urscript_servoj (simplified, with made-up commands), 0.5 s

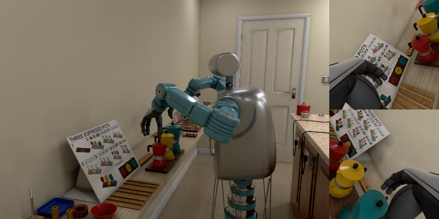R joints 140 65 -113 141 82 -61 54, 403 -183 248, 1 2 -100, 90 44 2, 70, tips 15 5 125, 24 89 125, 6 90 126. L joints 104 97 -71 132 101 -71 7, 378 342 262, 0 0 -100, -87 50 0, 70, tips 15 -4 124, 24 -90 126, 6 -89 125. Torso joints 259. Base. Camera -18 1403 551, 30 -94 -16, -95 -31 0
right: servoj([2.4425, 1.1330, -1.9684, 2.4593, 1.4263, -1.0675, 0.9497])
right: rq_move(69)
right: set_thumb([0.015, 0.005, 0.125])
right: set_index([0.024, 0.089, 0.125])
right: set_middle([0.006, 0.090, 0.126])
left: servoj([1.8203, 1.7001, -1.2429, 2.3022, 1.7675, -1.2337, 0.1188])
left: rq_move(68)
left: set_thumb([0.015, -0.004, 0.124])
left: set_index([0.024, -0.090, 0.126])
left: set_middle([0.006, -0.089, 0.125])
set_torso([0.259])
set_base([0.000, 0.000, 0.0000])

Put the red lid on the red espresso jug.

right: servoj([2.5128, 1.6051, -1.8633, 2.3026, 1.7369, -1.3125, 0.2358])
right: rq_move(70)
right: set_middle([0.006, 0.089, 0.125])
left: servoj([1.8202, 1.6989, -1.2425, 2.3018, 1.7660, -1.2356, 0.1195])
